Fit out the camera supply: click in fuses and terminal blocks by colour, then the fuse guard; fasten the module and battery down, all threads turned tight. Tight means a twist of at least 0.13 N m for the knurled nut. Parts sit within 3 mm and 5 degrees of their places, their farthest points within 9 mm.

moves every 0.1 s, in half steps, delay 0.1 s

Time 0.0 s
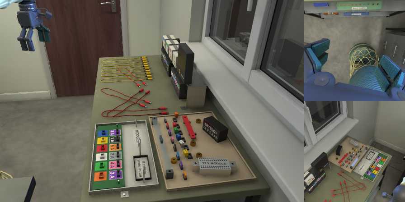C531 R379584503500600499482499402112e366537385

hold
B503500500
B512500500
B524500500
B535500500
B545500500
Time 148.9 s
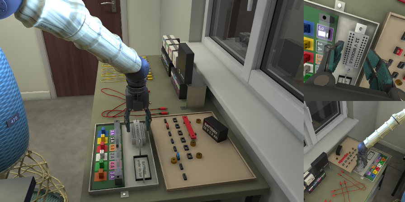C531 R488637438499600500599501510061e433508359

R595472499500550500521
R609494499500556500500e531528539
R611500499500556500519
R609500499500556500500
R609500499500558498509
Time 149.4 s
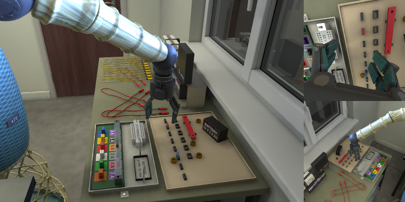C531 R512629437498600500594502467091e437512366

R609500499498558498500
R611502499500556498509
R611504499500556498500e543564549
R605504498500554498504e541568548
R581510498500542498500e534560541
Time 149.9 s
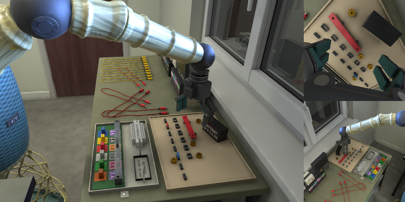C531 R542629436498600500564502424108e447525380

R553514499500528498500e523546528
R526510499498514498500e511524514
hold
R500500502500500498500
hold
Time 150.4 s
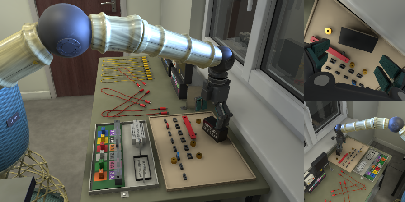C531 R555631436498600500545501411111e453536386

R500504500500500498495
R500520500
R500536500
R500538498
R500532498
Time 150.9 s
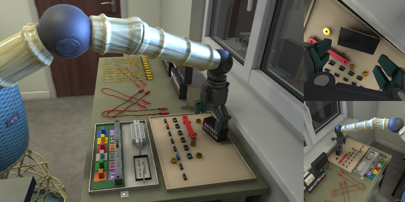C531 R555635436499600500545500411106e454537387

R500534500500502500500
R500540500
R500530500
R500512500
hold
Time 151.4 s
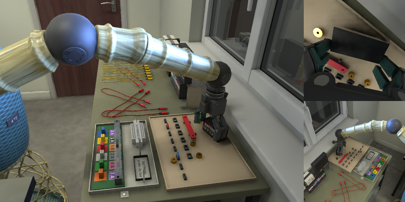C531 R555645436499600500544500410106e456541387

R500500500500500500460
R500500500500500500460
R500500500500500500460
R500498500500500500460
R500498500500500500490
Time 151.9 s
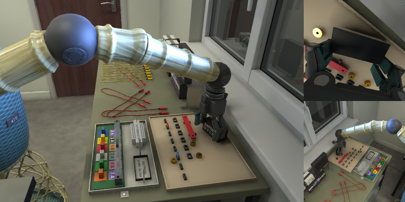C531 R555645436499600500545500410096e456542387

R500498500500500500490
R500498500500500500490
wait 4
R498480500
R496456499
R489424498
